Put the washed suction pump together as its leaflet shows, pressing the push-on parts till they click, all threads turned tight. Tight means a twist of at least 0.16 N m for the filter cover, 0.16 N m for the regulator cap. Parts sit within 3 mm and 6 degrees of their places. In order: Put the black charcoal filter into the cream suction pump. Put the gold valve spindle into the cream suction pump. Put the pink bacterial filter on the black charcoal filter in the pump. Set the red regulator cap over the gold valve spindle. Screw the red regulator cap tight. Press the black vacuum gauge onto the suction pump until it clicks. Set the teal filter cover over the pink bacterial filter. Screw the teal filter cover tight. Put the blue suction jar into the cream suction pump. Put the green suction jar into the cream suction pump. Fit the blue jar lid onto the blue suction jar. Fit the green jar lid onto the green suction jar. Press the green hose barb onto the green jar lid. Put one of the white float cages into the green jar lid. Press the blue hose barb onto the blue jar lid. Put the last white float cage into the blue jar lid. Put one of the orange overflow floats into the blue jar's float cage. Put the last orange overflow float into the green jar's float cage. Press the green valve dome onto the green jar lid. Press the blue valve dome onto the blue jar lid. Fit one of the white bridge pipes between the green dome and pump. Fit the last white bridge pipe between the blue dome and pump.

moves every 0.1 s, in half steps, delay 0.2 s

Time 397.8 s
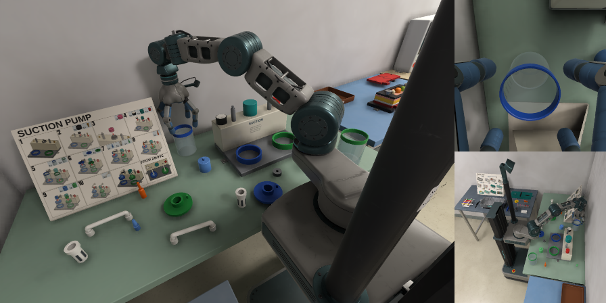C537 R446600439500600500468500405108t500436657i563500658m500563658r437500658e508534402

R500528500t500505500i496500500m500496500
R498532501t500505500i495500500m500495500r505500500
R500530500t500505500i495500500r505500500
R500524500t500505500i495500500m500495500r505500500
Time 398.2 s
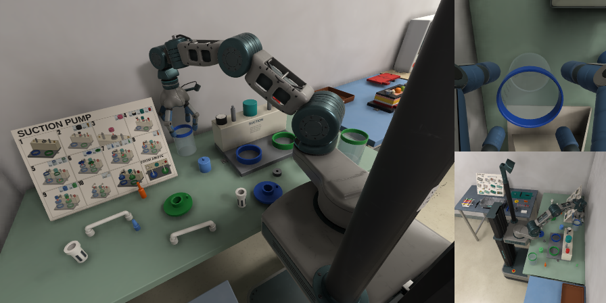C537 R446607439500600499468500405095t500444658i558500658m500558658r443500658e508536402

R502514499t500505500i495500500m500495500r505500500
Rt500505500i495500500m500495500r505500500
R500500500t500505500i495500500m500495500r505500500
Rt500505500i495500500m500495500r505500500
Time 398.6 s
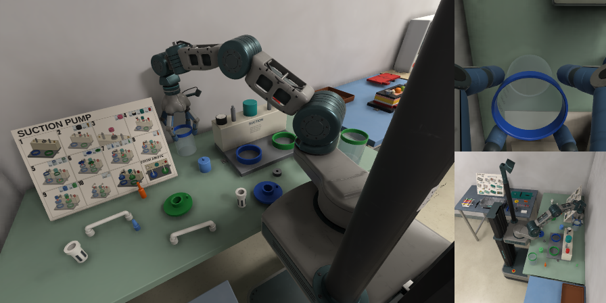C537 R446609439500600500468500405084t500449658i553500658m500553658r448500658e508537402

Rt500506500i494500500m500494500r505500500
Rt500500499i494500500m500499500r501500500
R500496500t500506498i491500498m500491498r509500498
R500484500t500512497i483500496m500481496r519500496
R502468499501504502500t500517496i475500493m500474493r526500493
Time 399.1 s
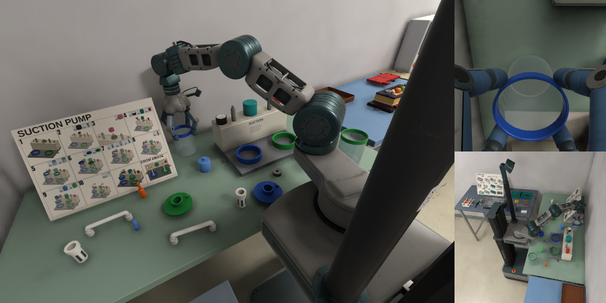C537 R446609439500600499468500405078t500453657i548500658m500550658r451500658e508537402

R510462491503514501500
R521462481500526500500i476500493
R533456471499544498500
R543454463499560498500e547460476
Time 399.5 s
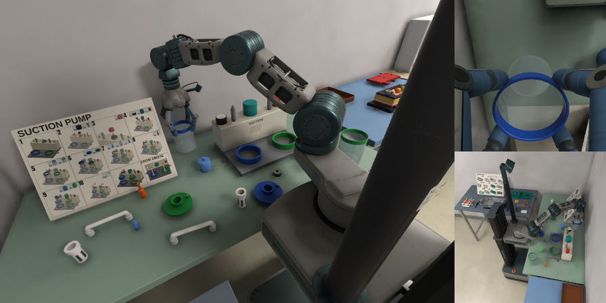C537 R448602437500600500458500409076t500453657i547500658m500549658r452500658e511532400

R545456458500568500500e553460477
R545458458500572500500
R542464459498576501500
R541468457497576499500
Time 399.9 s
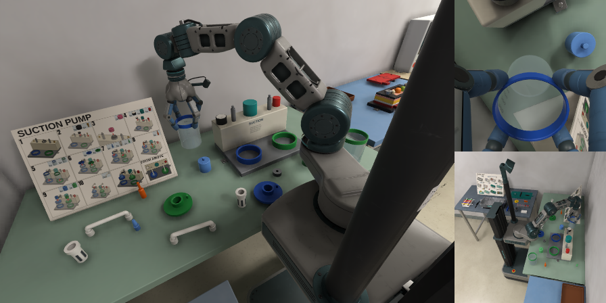C537 R458593428500600501420500440076t500453657i547500658m500549658r452500658e522523395

R542472459497578499500
R540474460500578500500
R540478462500578500500
R542480461497578499500
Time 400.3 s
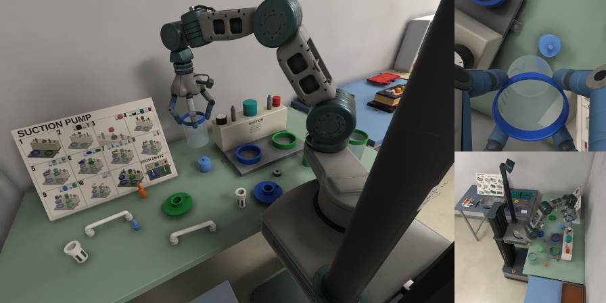C537 R467586419500600501400500495076t500453657i547500658m500549658r452500658e532515389

R545486462497580499500
R548490466499580498500
R552494471500580500500
R554498478498580501500
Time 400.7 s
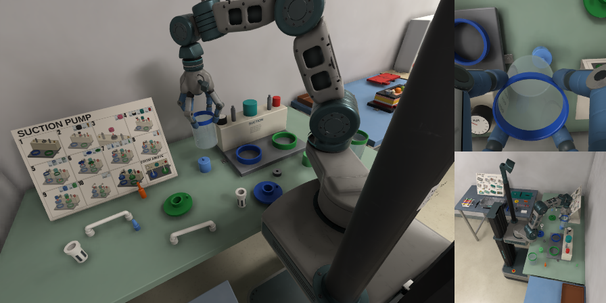C537 R476583411500600501415500552076t500454657i547500658m500549658r452500658e543510384

R560502489498578501500
R561506495497578499500
R562508503499578498500
R564512509500576500500
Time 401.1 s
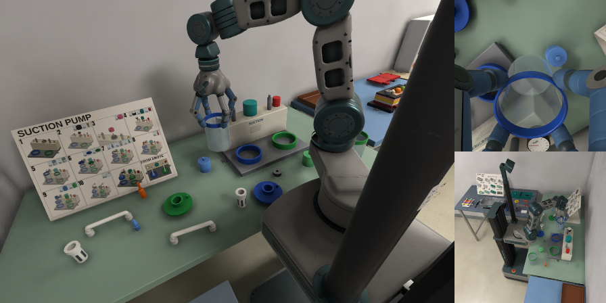C537 R489584408500600500459500591076t500454657i547500658m500549658r452500658e555507380

R566516515500576500500
R567520518498574501500
R562528522500568500500e539502498
R555536522499560498500
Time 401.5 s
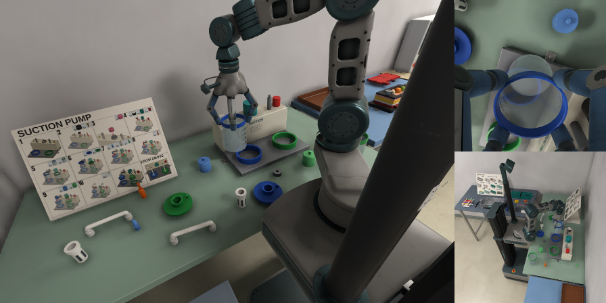C537 R503588411500600500516500599076t500454657i547500658m500549658r452500658e565506378

R540536514499544498500
R517532507500526500500
R505518503500512500500
hold
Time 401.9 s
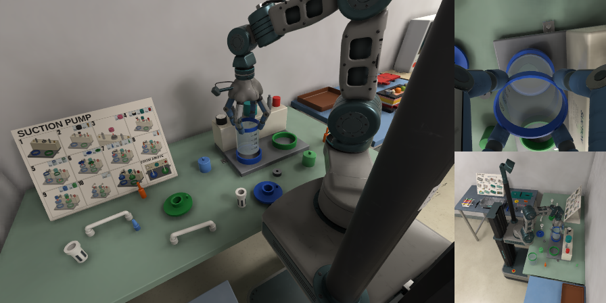C537 R511595414500600500548500588076t500454657i547500658m500549658r452500658e569506378

Rm499475493r525500493
hold
R500502500m499475493
R500512500m499475493
R500524500m499475493
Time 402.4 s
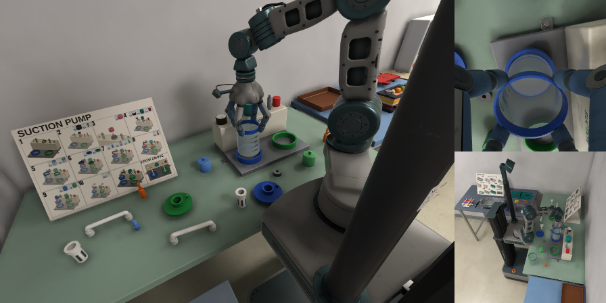C537 R512596414500600500549500587076t500454657i547500658m500549658r452500658e569506378

R498532501m499475493
R500534500m499475493
R500522500m498475493
Rm498475493
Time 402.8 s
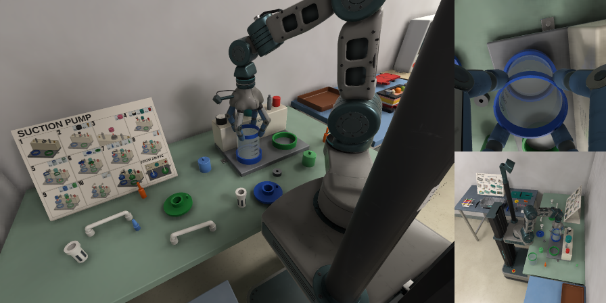C537 R512603414500600500549500587076t500454657i547500658m500549658r452500658e567507380

Rm498475493
Rm498475493
R500502500t500512497i482500495m499481495r519500495
Rt500504499i494500499m500494499r507500499
R500504500t500499500i501500500m500501500r499500500
R500502500t500497500i503500500m500503500r497500500
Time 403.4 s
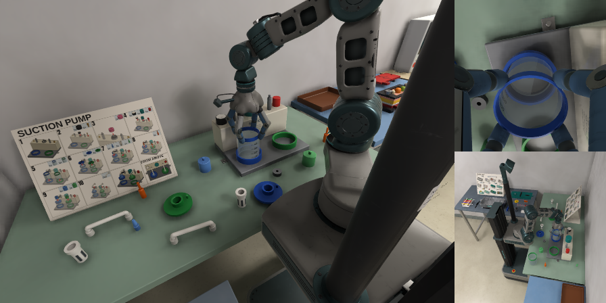C537 R512604414500600500549500587079t500452657i549500658m500551658r450500658e566507380

R500498500t500495500i505500500m500505500r495500500
R502478499t500484500i516500500m500515500r484500500
R508454499i514500500m500512500r487500500
R537438497t500491501i509500500m500508500r492500500
R567434493m500502500
R598444490
